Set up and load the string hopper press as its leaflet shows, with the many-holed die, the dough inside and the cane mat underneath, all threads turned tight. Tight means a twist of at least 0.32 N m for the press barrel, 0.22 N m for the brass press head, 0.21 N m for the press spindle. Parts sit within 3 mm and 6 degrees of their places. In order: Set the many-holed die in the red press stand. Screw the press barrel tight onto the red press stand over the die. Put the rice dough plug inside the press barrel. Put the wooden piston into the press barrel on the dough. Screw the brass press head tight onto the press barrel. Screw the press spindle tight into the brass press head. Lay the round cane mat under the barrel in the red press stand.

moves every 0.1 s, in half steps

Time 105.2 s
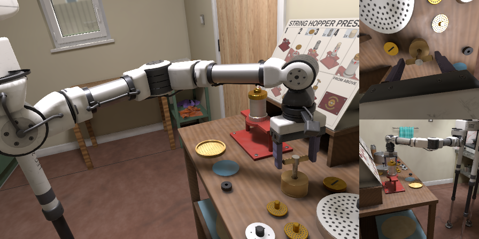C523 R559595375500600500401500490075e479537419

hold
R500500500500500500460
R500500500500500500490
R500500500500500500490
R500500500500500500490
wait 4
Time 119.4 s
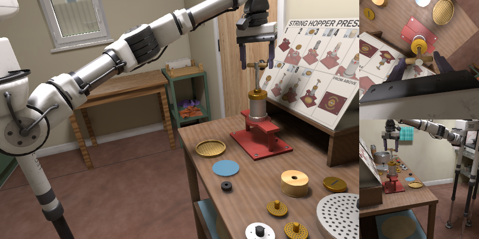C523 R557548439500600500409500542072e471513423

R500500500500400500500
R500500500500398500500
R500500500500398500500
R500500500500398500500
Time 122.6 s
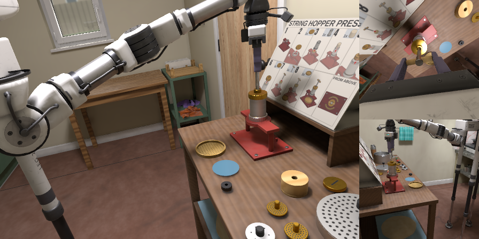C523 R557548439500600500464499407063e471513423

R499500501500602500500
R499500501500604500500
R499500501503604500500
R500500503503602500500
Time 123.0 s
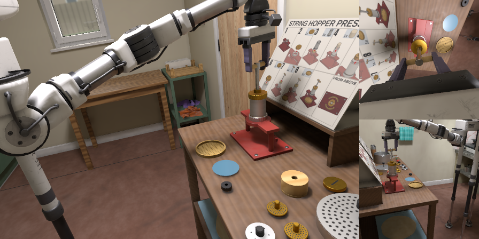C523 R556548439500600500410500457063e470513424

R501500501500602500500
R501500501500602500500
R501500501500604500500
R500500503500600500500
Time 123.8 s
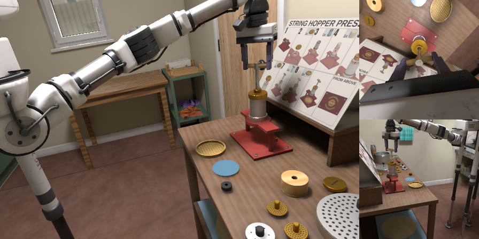C523 R556548439500600500420500560063e470514424

hold
R501500501500498500510
R501500501500498500509
hold
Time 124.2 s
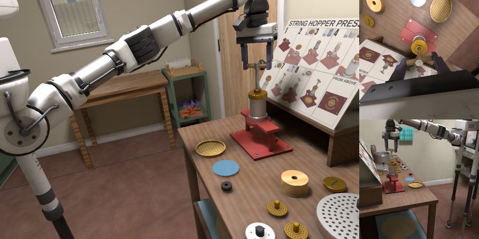C523 R556548439500600500420500559063e470514424

hold
hold
hold
R500500500500494500500
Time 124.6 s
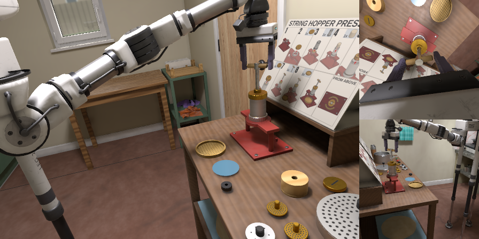C523 R556548439500600500419500559072e471514424

R500500500500458500500
R500500500500420500500
R500500500500402500500
R500500500500398500500
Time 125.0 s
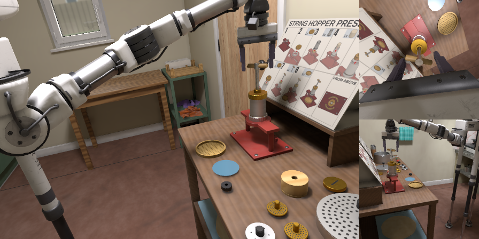C523 R556548439500600500400500507072e471513423

R500500500500398500500
R500500500499398499500
R500500500499396499500
R500500500500396500500
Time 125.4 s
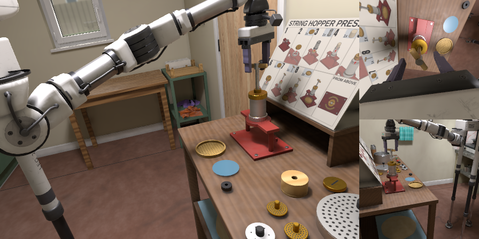C523 R556548439500600500422500437072e470513424

R500500500500398500500
R500500500500398500500
R500500500500396500500
R501500499500396500500
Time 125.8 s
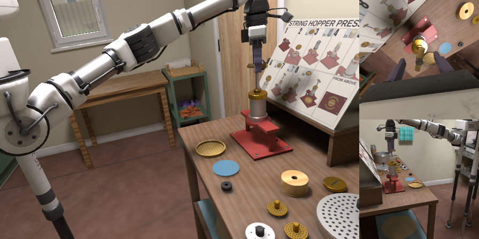C523 R556548439500600500486500401072e471513423

R501500499500398500500
R500498500500398500500
R499498501501398499500
R499500501501402499500
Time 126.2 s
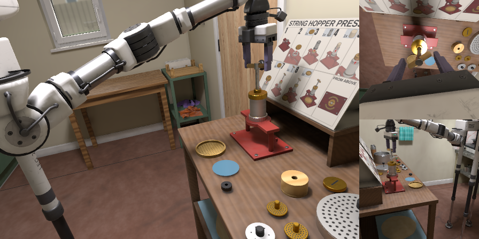C523 R556548439500600500556500417072e470512423

R500500500499422499500
R500500500499446499500
R500500500500472500500
R500500500
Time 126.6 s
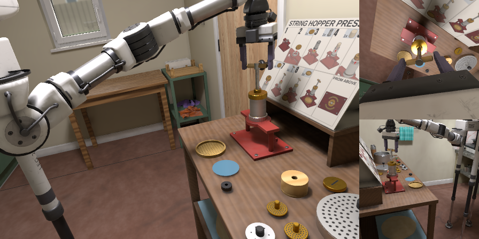C523 R556548439500600500581500441072e470512423

R500500500500498500500
R500500500500500500460
R500500500500500500460
R500500500500500500460
hold
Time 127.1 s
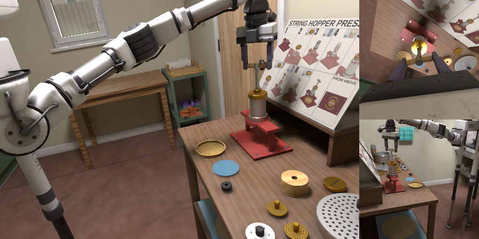C523 R556548439500600500581500441064e470512423

R500500500500500500490
R500500500500500500490
R500500500500508500490
R500500500500542500500
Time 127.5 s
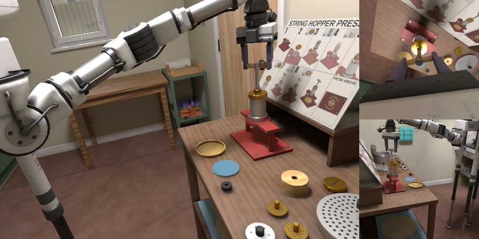C523 R556548439500600500578500437063e470512423

R500500500500580500500
R500500500500598500500
R500500500500602500500
R500500500501602501500
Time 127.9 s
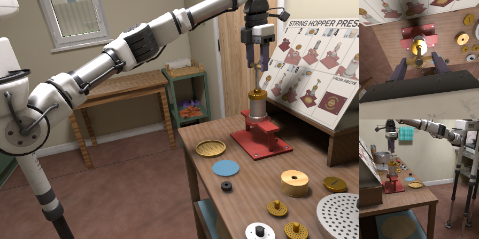C523 R557548439500600500519500402063e470512423

R500500500501604501500
R499500501501604501500
R499500501500602500500
R499500501500602500500
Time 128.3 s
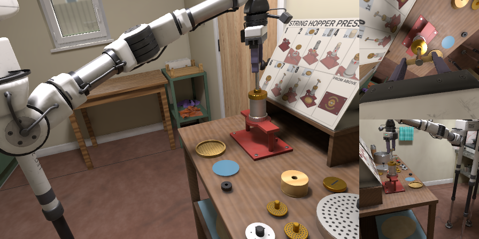C523 R557548439500600499447499415063e470513423

R500500500501604499500
R500500503501604499500
R500500503501602501500
R500500503503602500500
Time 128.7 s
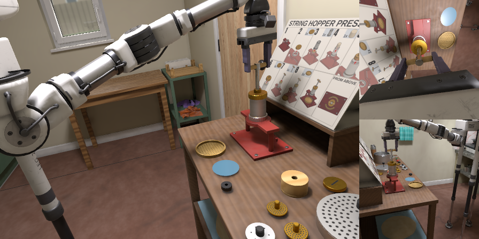C523 R556548439499600499404499474063e471513423

R500500503501604499500
R501500501500604500500
R501500501500598500500
R501500501501578499500
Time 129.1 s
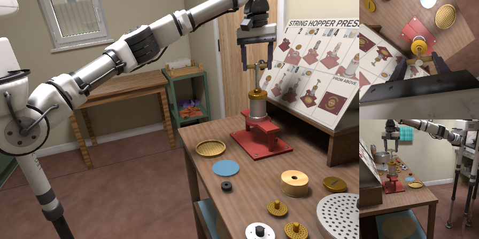C523 R556548439500600499410500544063e471514423

R501500501501554499500
R501500501500528500500
R501500501500510500500
hold
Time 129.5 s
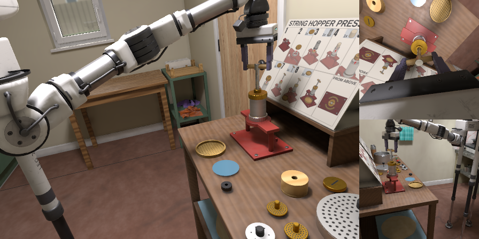C523 R556548439500600500420500559063e471514424

hold
R501500501501500499510
R501500501501500499509
hold
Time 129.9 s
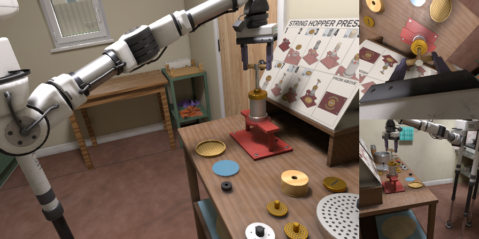C523 R556548439500600500420500560064e470514424

R501500501500498500500
hold
hold
R500500500500478500500
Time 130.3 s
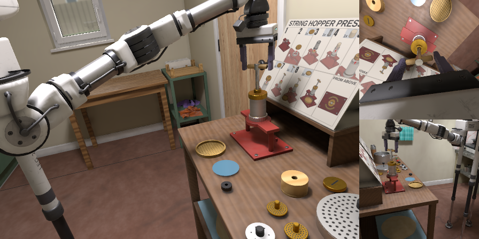C523 R556548439500600500419500558072e470514424

R500500500500438500500
R500500500500408500500
R500500500500398500500
R500500500500398500500
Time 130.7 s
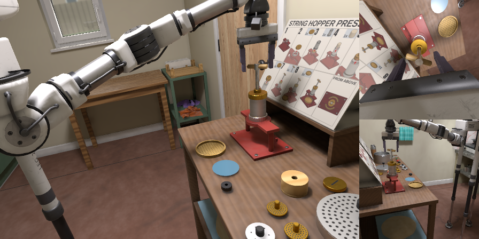C523 R556548439500600500400500497072e471513423

R500500500500398500500
R500500500500396500500
R500500500500396497500
R500500500500398497500
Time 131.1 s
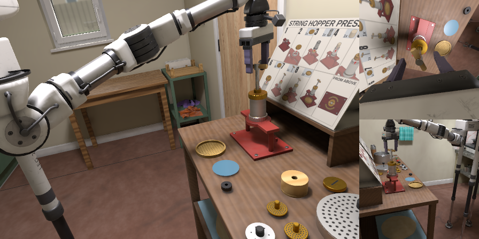C523 R556548439500600500428500430072e470513424

R500500500500398500500
R500500500499398501500
R501500499500398500500
R500500500500396500500
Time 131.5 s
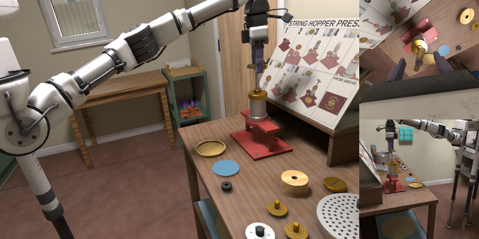C523 R557548439500600500494500400072e470512423

R500498500500396500500
R500498500500398500500
R500500500501398499500
R500500500501410499500e497506506
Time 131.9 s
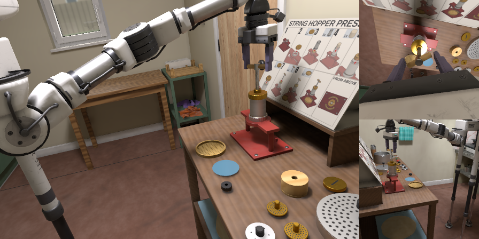C523 R556548439500600500563500423072e470512423

R500500500499432499500
R500502500499460499500
R500502500500482500500
R500500500
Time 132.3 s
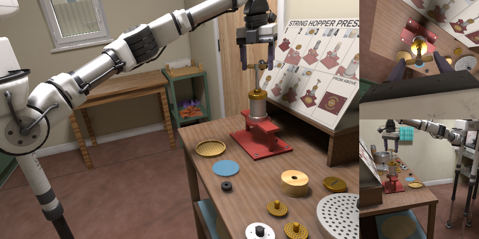C523 R556548439500600500581500441072e470513424

hold
R500500500500502500460
R500500500500502500460
R500500500500500500460
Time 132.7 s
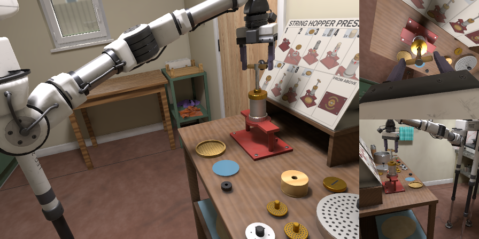C523 R557548439500600500581500441072e470513424

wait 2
R500500500500500500460
R500500500500500500490
R500500500500500500490
R500500500500522500490
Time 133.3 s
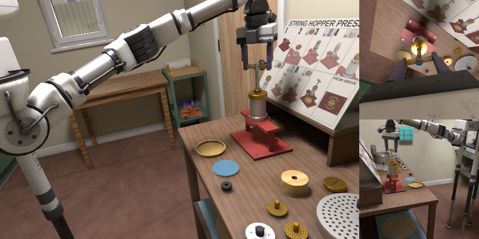C523 R556548439500600500581500441063e470513424

R500500500500562500500
R500500500500592500500
R500500500500602500500
R500500500501604501500
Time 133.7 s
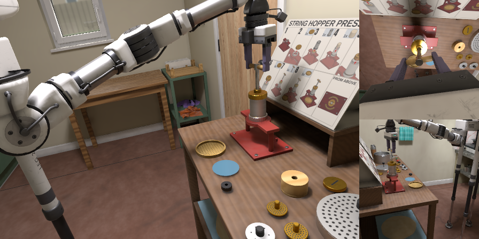C523 R557548439500600500537500407063e470513424

R500500500501604501500
R500500500500602500500
R499500501500602500500
R499500501501602501500
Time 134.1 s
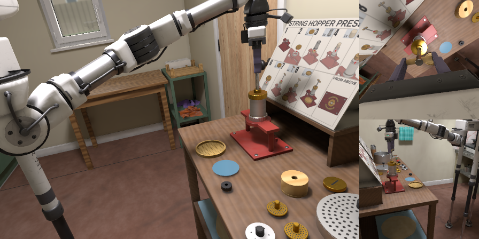C523 R556549439500600499464499407063e470513424

R501500501503604500500
R501500501501604499500
R501500501500602500500
R501500501501602499500
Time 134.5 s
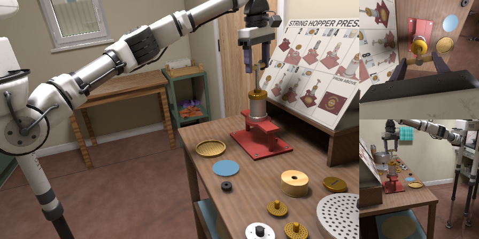C523 R556549439499600499410499456063e471514423

R500500503501604499500
R501500501500604500500
R501500501501602499500
R501500501501590499500
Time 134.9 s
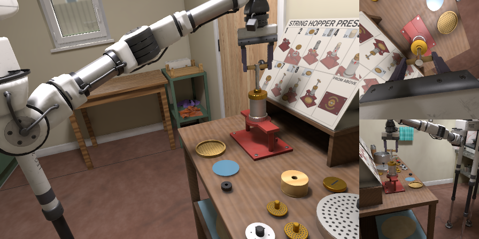C523 R556549439500600500404500529063e470514424

R501500501500568500500
R501500501500540500500
R501500501501518499500
hold
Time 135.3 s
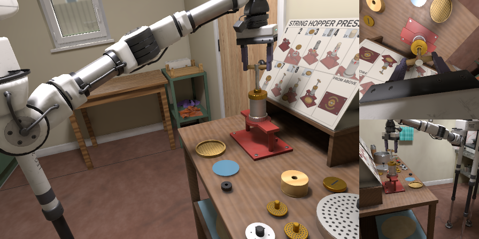C523 R556549439500600500419500559063e470514424

hold
R501500501500498500510
R501500501500498500509
hold
